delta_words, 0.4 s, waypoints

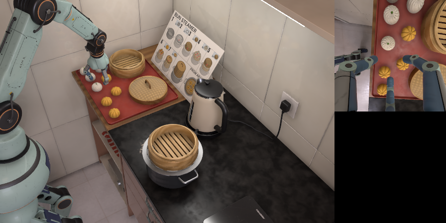R -316 1047 1295, -6 99 16, 99 4 14, 65, tips 0 -40 146, 35 20 146, -35 20 146. Base. Camera 1159, 0 70 71, 100 0 0

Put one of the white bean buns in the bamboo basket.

R left 58 down 35 away 100 tipnear 7 ccw 17 tipright 3 open 1t500500500i500500500m500500500 B500500500
